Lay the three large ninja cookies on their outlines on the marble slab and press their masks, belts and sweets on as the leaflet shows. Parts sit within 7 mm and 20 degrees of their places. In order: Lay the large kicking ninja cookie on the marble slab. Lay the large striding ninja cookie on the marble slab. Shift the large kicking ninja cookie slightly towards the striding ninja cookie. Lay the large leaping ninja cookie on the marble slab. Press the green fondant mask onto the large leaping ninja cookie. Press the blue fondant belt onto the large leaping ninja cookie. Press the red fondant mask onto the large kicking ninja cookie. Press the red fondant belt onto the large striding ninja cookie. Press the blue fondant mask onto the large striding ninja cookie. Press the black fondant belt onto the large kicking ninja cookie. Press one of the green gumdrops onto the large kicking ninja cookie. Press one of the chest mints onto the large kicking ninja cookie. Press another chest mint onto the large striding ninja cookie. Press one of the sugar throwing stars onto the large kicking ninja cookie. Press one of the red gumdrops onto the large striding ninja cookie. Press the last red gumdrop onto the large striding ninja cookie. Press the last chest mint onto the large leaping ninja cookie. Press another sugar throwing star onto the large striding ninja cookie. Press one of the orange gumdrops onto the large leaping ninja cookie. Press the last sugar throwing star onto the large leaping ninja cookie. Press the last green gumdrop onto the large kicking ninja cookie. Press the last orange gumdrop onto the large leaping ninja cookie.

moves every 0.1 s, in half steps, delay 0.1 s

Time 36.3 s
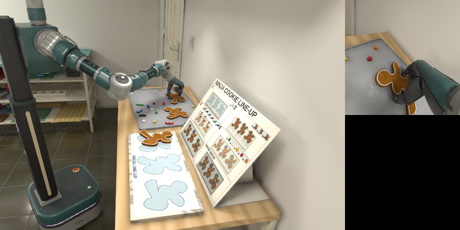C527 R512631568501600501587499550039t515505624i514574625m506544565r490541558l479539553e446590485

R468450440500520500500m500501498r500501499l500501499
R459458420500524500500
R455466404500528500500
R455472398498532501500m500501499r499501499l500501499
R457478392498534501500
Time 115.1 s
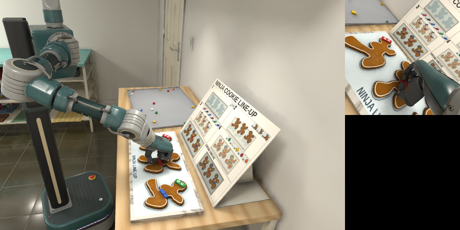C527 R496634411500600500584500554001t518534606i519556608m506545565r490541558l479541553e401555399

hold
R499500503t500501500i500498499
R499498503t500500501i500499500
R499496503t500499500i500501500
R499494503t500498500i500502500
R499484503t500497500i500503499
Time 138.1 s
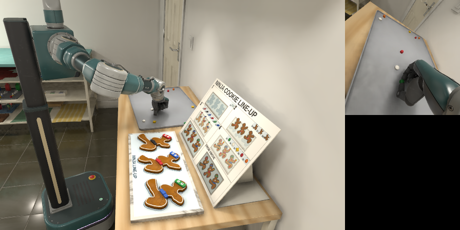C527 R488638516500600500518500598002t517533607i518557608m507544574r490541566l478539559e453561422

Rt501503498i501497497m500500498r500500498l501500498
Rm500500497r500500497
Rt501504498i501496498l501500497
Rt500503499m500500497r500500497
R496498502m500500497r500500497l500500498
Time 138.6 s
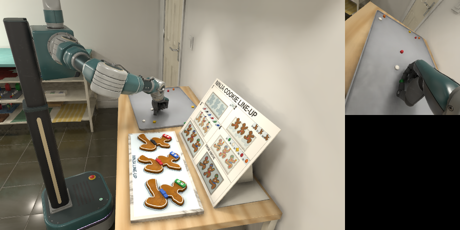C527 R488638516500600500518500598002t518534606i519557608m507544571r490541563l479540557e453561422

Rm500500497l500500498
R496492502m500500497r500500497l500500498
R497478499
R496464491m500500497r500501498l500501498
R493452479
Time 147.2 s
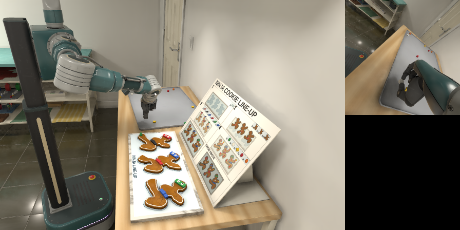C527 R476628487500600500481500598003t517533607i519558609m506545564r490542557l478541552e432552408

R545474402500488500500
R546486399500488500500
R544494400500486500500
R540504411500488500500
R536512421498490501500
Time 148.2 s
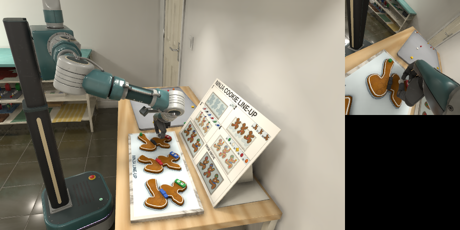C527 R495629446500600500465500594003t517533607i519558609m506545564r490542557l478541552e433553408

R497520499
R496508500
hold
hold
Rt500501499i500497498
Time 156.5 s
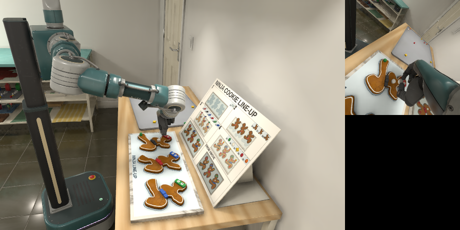C527 R498622440500600501477499597003t518533607i519557608m506545565r490542558l478541552e430553407

R519514412497504499500
R516518424
R511524438500502500500
R508528455
R503532474
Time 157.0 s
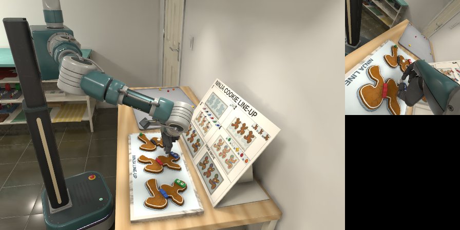C527 R503626418500600501480499598003t518533607i519557608m506545565r490542558l478541552e435554409

R501530488497502499500
R498524496
R496514500
hold
hold
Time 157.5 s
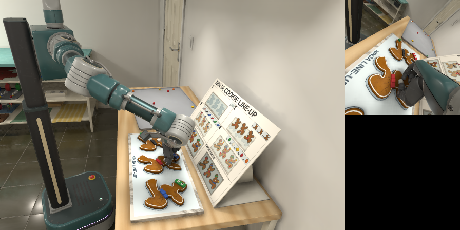C527 R504633414500600500481500598003t518533607i519557608m506545565r490542558l478541552e439555412

Rt500502499i500498499
R496498502t500500499i500499500
Rt500499500i500501500
R497494503t500498500i500502500
R497482503t500497501i500503500
R496468506t500495501i499506500m500499502r500499502l500500501
R492458521t500495500i499508500m500499505r500500503l500499504
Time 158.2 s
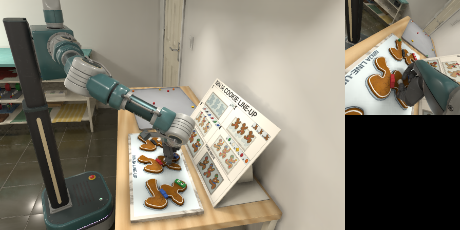C527 R504632414500600500481500598006t517531607i518559608m506545565r490542558l478541552e439555411

R487454539m500499507r500499503l500499503
R484456565501498497500m500500506
R481464584m500500504r500500502l500500502
R481472601500500496500r500500502
R485480611502500495500m500500502
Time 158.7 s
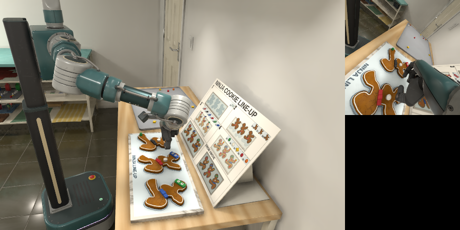C527 R501621426502600500480500598014t517526607i517567608m506544573r490541561l478540555e431552407

R490484617502500495500r500500502l501500502e497506497
R495488617502500495500r500500502
R499490617502500495500
R503494616503500497500r500500502l500500501
R510496617502500495500
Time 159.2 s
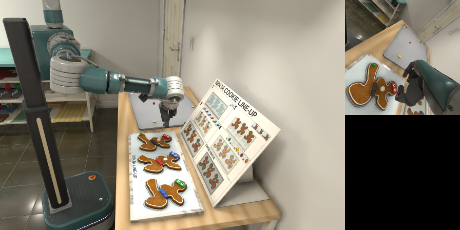C527 R500618456506600501480501598014t517526607i517567608m506544574r490541564l479540558e430553407

R515498614502498495500l500499501
R522498613502498495500
R526498614502500495500
R532500611501500493500
R537502608503500492500
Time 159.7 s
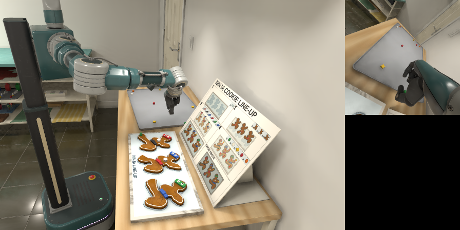C527 R506617485510599502480500598014t517526607i517567608m506544574r490541566l478539559e444555415

R542504606
R548506603502500495500e568510570
R553508601501500493500
R556508597501500493500
R558514592501500493500
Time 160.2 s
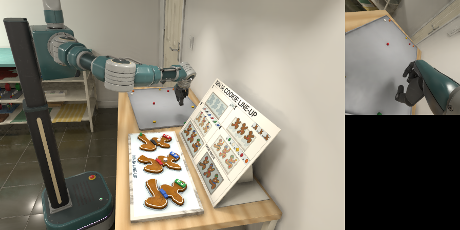C527 R519619513515599503480500598014t517526607i517567608m506544574r490541566l478539559e462559432

R561516589501500493500
R559522579502500495500e542516591
R551526567502500495500
R539532546
R525538530
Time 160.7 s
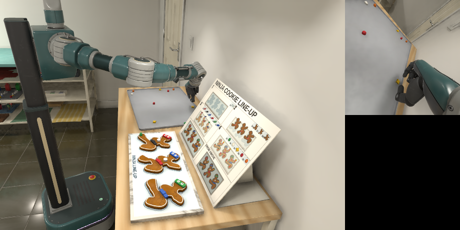C527 R535624534519598504479500598014t517526607i517567608m506544574r490541566l478539559e474563455

R511536515501500497500
R503528505
R498514501
hold
hold
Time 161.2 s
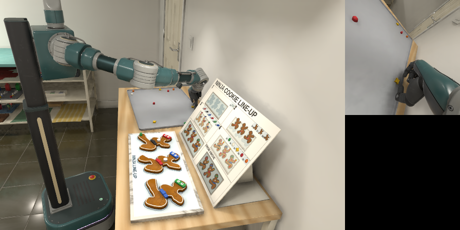C527 R539632538520598504479500598014t517526607i517567608m506544574r490541566l478539560e476568462

hold
R497508503500496500500
R494516507500492500500
R494522507500492500500
R495520504499494498500
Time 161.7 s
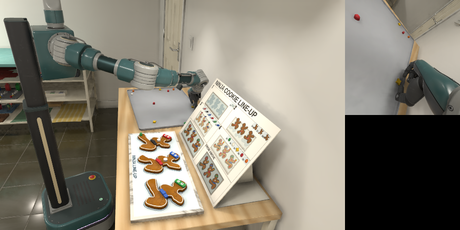C527 R538634540520598505476500597014t517526607i517567608m506544574r490541566l478539559e476569463

R495518503
R496512502500498500500
hold
hold
hold
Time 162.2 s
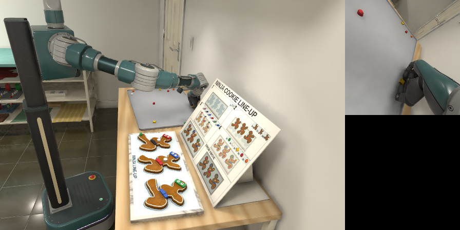C527 R538638540520598506474500596014t517526607i517567608m506544574r490541566l478539559e476571465

Rt500503500i500497500
Rt500505500i500495500
hold
Rt500503500i501495500
Ri501495500
Rt500502500i501495500
Rt500502500i500495500
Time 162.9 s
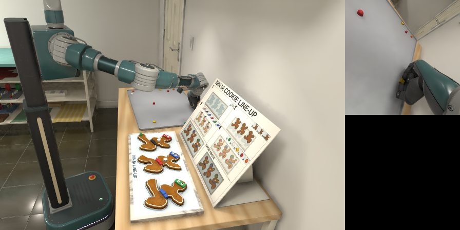C527 R538638540520598506474500596005t517532607i518561608m506544574r490541566l478539559e476571465

Rt500503500i500495500
Rt500499499i500499499
Rt501502498i501497498m500500498r500500499l500500499
Rt501503497i501497497m500500497r500500497l501500497
Rt501504498i501496498m500500497
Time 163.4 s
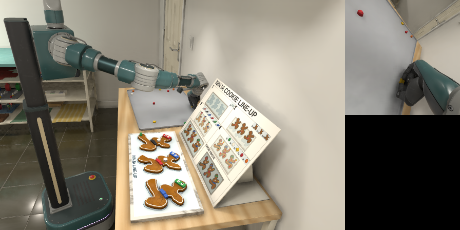C527 R538638540520598506474500596003t517532606i519557608m506544574r490541565l478539559e476571465

Rt499502499i500497499m500500497r500500497
Rm500500497r500500497l500501498
Rm500500497
Rt500501499r499501498
R496486500
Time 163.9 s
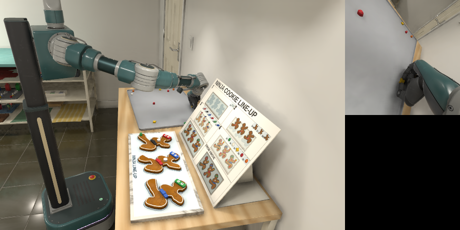C527 R538638540520598506474500596002t517533606i518558608m507544569r490541561l479540555e476571465

R492472497
R481458487500504500500e496476469
R466456474500508500500e490468445
R449458456500512500500
R435466440500516500500
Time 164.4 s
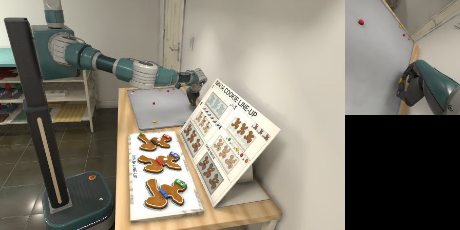C527 R535631537520598505476500597002t518533606i518558608m507544568r490541560l479540555e475566458

R426472426500520500500
R425476418500522500500
R427482413500524500500i501496498
R431484408498524501500t500502499m500500499l500500499
R438488403498524501500i501495497m500500498r500500499
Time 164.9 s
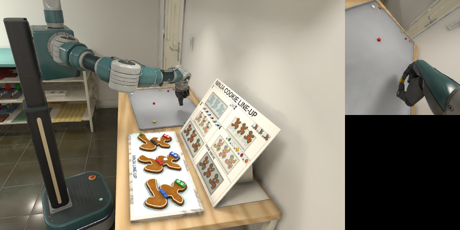C527 R517624518521598502494500600002t518533606i518558608m507544568r490541560l479540555e461560431

R445490400501524502500t500503498r500501498l500501498
R454492396501524502500m500501498
R462494394498526501500
R469496391498526501500m500501498r500500499l501500499e410482445
R476498390500524500500e409490452
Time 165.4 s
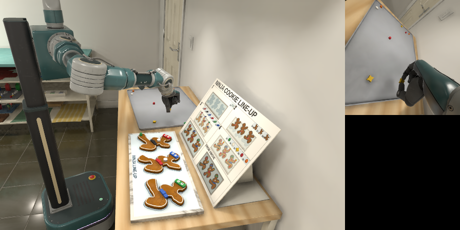C527 R504622491521598497516500599003t518533607i518557608m507545566r490542558l478541553e438554411

R485500388500524500500t500502499i501496498e417492464
R493502389500524500500t500501499i501497498m500499501r500500501l500500501
R500506390498524501500t499501499m500499502
R506510394498522501500m500499503r500500502
R511512405500520500500l501499501
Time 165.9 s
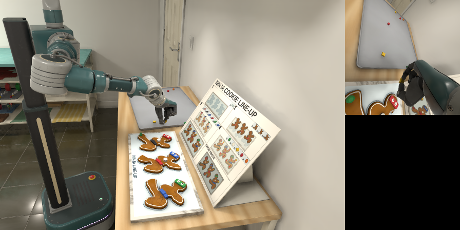C527 R501622462520598493538500593002t518533607i519557608m507544565r490542558l478541553e418551402

R513514414500518500500
R512520431498514501500
R512526446498510501500
R508532465500506500500
R504532480499504498500
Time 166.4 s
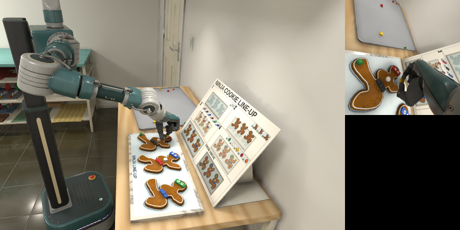C527 R504627441518598490550500586002t517533606i519558608m507544567r490542560l479540554e412551401

R501526493
R499518498
R498510501
hold
hold
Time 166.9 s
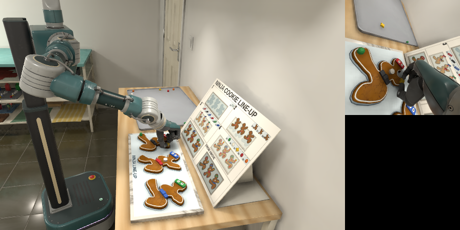C527 R505633437518598489552500585002t517533606i519558608m507544567r490542560l479540554e413553401

R499500503i500497499
R499498503i500499500
R499496503t500499500i500501500
R499494503t500498500i500502500
R497482503t500497501i500502500
R496470506t500497500i500503500
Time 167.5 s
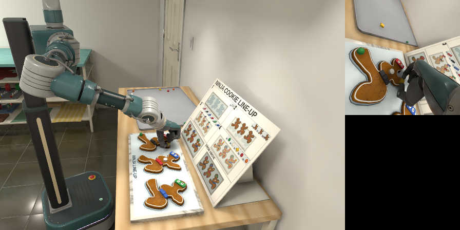C527 R505633438518598489552500585004t517532606i519559608m507544567r490542560l479540554e413553401

R492458517501498502500t500494502i499508500m500500503r500500502l500500502
R491452533501496502500t500496500m500500505l500499504
R488454559502492504500m500500505r500500503
R481462582502488504500t500500499m500500504e512500503
R476472599503486505500r500500502l500500502e522504505
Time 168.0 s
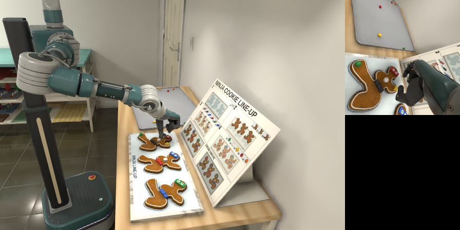C527 R503623444517598490549500587014t517526607i518567608m507544572r490542562l479539557e412550401

R475478608503484505500r500500502
R475484613503484507500
R475490613503484505500r500499501
R475494613503484505500r500499501
R473494614503482505500
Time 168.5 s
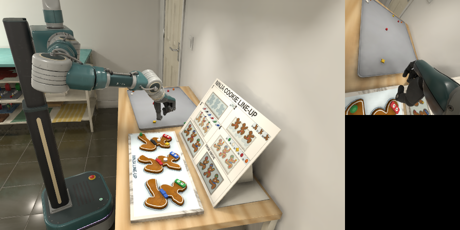C527 R497618471513599495537500593014t517527607i518567608m507544574r490541565l478539559e421551403

R473496614503482507500r500499501
R473500612502484508500
R473502614501484506500
R473504614503484505500
R473506612503484505500
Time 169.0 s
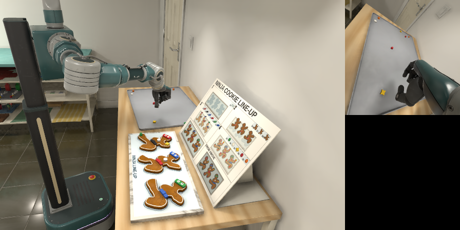C527 R491618501508600497523501597014t517527607i518567608m507544574r490540566l478539559e439554412

R472508610503484505500
R473512609503484505500e575516571
R474516607501484506500
R478522596500486504500
R478530581502488504500
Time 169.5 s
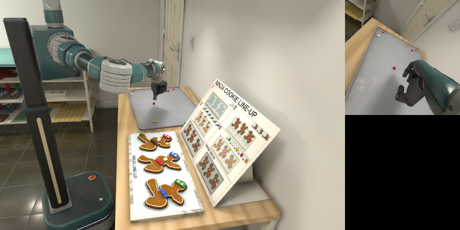C527 R485621530502600500508500600014t517527607i518567608m507544574r490540566l478539559e459559429

R483536559501492502500
R489540538501494502500
R493536519
R494528507
R496514502
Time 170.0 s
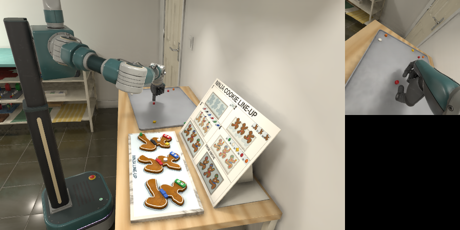C527 R482630544500600500501500600014t517527607i518567608m507544574r490540566l478539559e468565441

hold
R498500501
hold
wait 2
R497508503
R496516506
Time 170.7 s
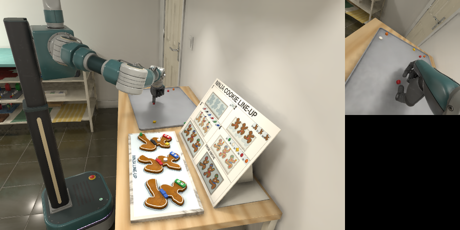C527 R482632544500600500501500600014t517527607i518567608m507544574r490540566l478539559e468565442

R497522508
R498522505
R497518503
R498512501
R498506501
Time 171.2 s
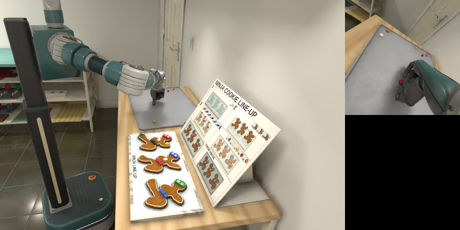C527 R482637545500600500501500600014t517527607i518567608m507544574r490540566l478539559e468568444

hold
hold
hold
Rt500505500i500495500
hold
Ri500495500
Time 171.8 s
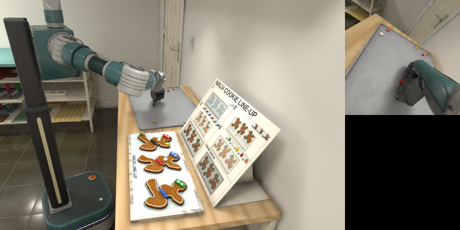C527 R482638545500600500501500600010t517529607i518565608m507544574r490540566l478539559e468568444

Ri501495500
Ri501495500
Rt501502500i501495500
Rt500503500i500495500
Rt500504500i500495500
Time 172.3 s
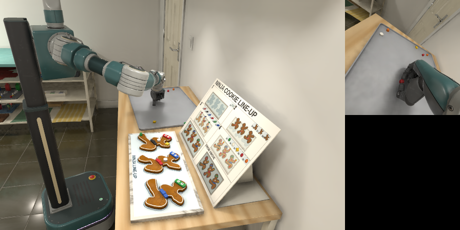C527 R482638545500600500501500600003t517532607i519558608m507544574r490540566l478539559e468568444

Rt500500499i500498499
Rt501502497i501497497m500500498r500500498l501500498
Rt501503497m500500497r500500497
Rt501505498i501496498m500500497l501500497
Rm500500497r500500497
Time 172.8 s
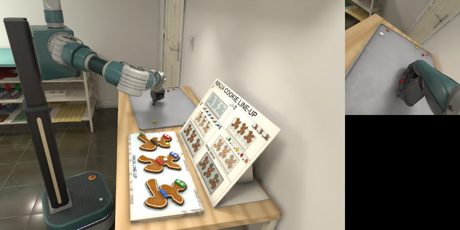C527 R482638545500600500501500600001t518534606i519557608m507544572r490540564l479539558e468568444

Rt500503499m500500497r500500497l500500498
Rm500500497l500500498
R496492500m500500497r500500497l500501498
R497480499
R497466488m500500497r500501498l500501498
R497458470500496500500
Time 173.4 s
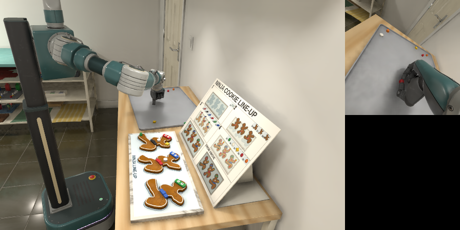C527 R482636545500600500501500600001t518534606i519557608m507544567r490540560l479540554e468567443

R497456446500492500500
R498462424500490500500i501495497m500501499r500501499l500501499
R497470404500488500500
R497478393500486500500
R497482389500486500500r499501499
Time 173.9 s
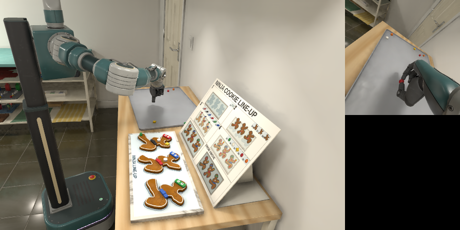C527 R482627529500600500494500600002t518534606i519557608m507545564r490541558l478541552e460562430

R496484387500486500500
R499486388500486500500
R498490386499484503500
R498492386498484501500
R498492386500486500500e440482462
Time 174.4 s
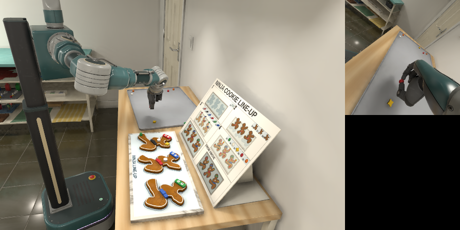C527 R482623500500600501482500598002t518534606i519557608m507545564r490542557l478541552e442555413

R498494386500486500500e441488468
R498496386498484501500
R497498384498484501500
R499500384498486501500
R499502384498486501500
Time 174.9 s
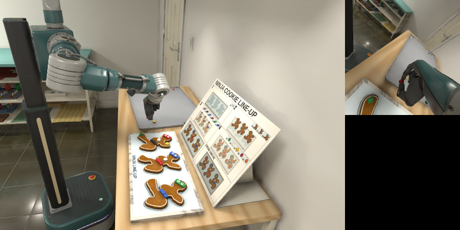C527 R481622470500600501469500595002t518534606i519557608m507545564r490542557l478541552e427551405

R498502386498484501500
R499504388500484500500
R500508390500486500500
R499512397498488501500
R499514408497488499500
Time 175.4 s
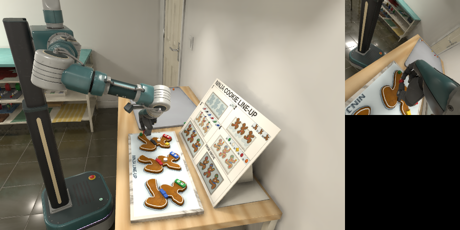C527 R481623440500600501457499590002t518534606i519557608m507545564r490542557l478541552e420549403

R499518421497490499500
R498524435498492501500
R500528452498494501500
R500532471498494501500
R499530487
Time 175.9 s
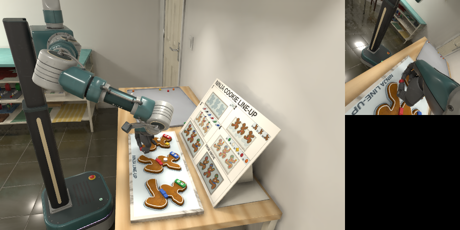C527 R481629420500600501449499586002t518534606i519557608m507545564r490542557l478541552e422549404

R498524496
R498514501
hold
R498502501499500498500
hold
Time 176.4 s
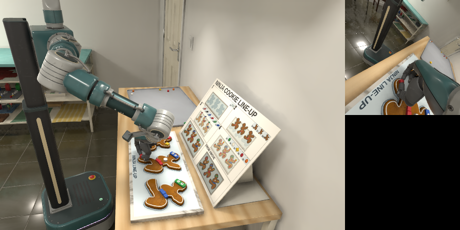C527 R481634418499600500448500586002t518534606i519557608m507545564r490542557l478541552e425550405

hold
R499500503t500502499i500497499
R499498503t500500501i500499500
R499496503t500499500i500501500
R499494503t500498500i500502500
R497484503t500497500i500503499e497508497
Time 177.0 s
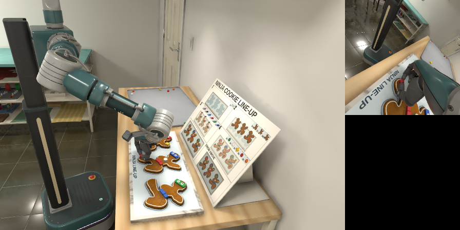C527 R481634418500600500448500585003t518533607i519558608m507545564r490542557l478541552e425550405

R498470505t500496501i500503500
R498460521t500493501i499508500m500499504r500499502l500500502
R502458539t500496500m500500506r500499504
R505462564m500500506l501497504
R507468583i499502500m499500506l500499503
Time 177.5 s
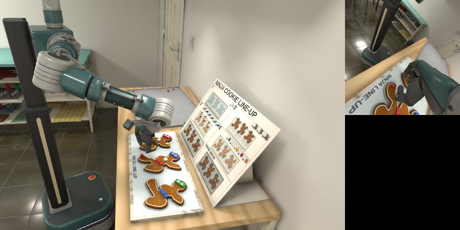C527 R481625423500600500448500586014t518526607i518566608m507544569r490541560l478541554e422550403

R509474600r500500502l500500503
R509480610r500500502l500500503
R511484614m500500501l501500502
R511488614500502500500m500500501r500500502
R511490614r500500502l501500501
